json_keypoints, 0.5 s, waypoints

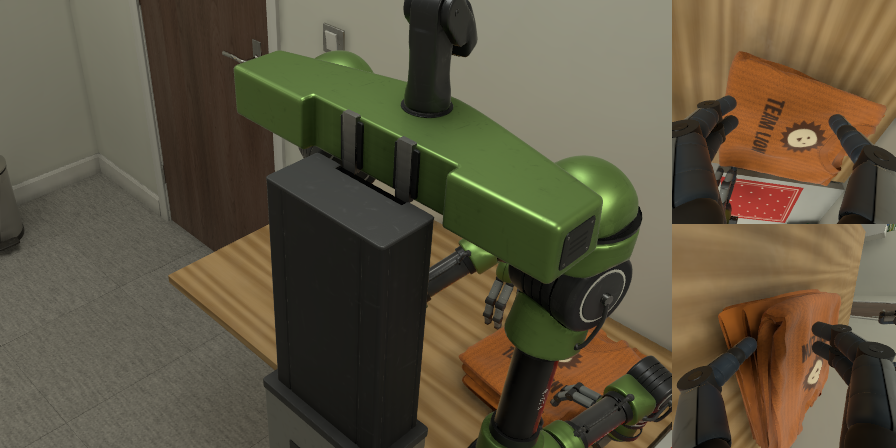R 359 -143 877, 0 79 -61, -1 61 79, 59, tips 0 -39 145, 12 37 146, -12 38 146. L 447 86 967, 0 1 -100, 99 14 0, 100, tips 0 59 146, 12 -58 147, -12 -58 146. Base. Camera -716 -625 2109, 56 60 -58, 73 -68 0
{"right": {"points": [359.2, -237.5, 950.6, 359.6, -167.2, 845.5, 359.2, -118.4, 908.1], "thumb": [0.0, -38.7, 145.1], "index": [11.5, 37.5, 146.1], "middle": [-11.5, 38.1, 146.2]}, "left": {"points": [447.3, 85.2, 1086.8, 506.4, 94.0, 966.7, 387.8, 77.9, 966.8], "thumb": [0.0, 58.8, 145.8], "index": [11.5, -58.0, 146.8], "middle": [-11.5, -57.9, 146.5]}, "base": [0.0, 0.0, 0.000]}

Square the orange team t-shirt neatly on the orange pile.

{"right": {"points": [356.1, -233.0, 953.3, 355.7, -173.6, 841.3, 355.7, -117.6, 900.9], "thumb": [0.0, -39.9, 146.0], "index": [11.5, 38.5, 147.1], "middle": [-11.5, 38.5, 146.2]}, "left": {"points": [447.3, 85.3, 1086.8, 506.6, 94.1, 966.7, 387.5, 77.9, 966.8], "thumb": [0.0, 59.6, 145.5], "index": [11.5, -58.4, 146.7], "middle": [-11.5, -58.4, 147.0]}}
